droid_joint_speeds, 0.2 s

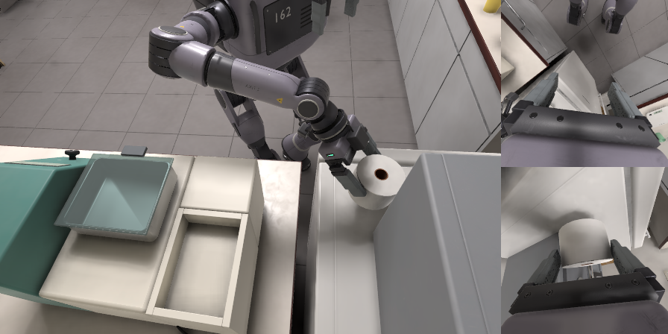R joints -59 141 53 84 106 -39 17, 626 -222 107, 58 27 -77, -40 91 1, 93. L joints 135 -1 -93 75 -46 98 -103, 339 -46 257, 0 0 -100, 0 100 0, 94. Torso joints 276. Camera 793 -570 648, -51 26 -82, 59 80 -12

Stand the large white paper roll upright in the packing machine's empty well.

[0.16, -0.07, -0.04, 0.10, -0.01, -0.11, 0.11, 0.11, 0.00, 0.00, 0.00, 0.01, 0.00, 0.00, 0.00, 0.00, 0.000]
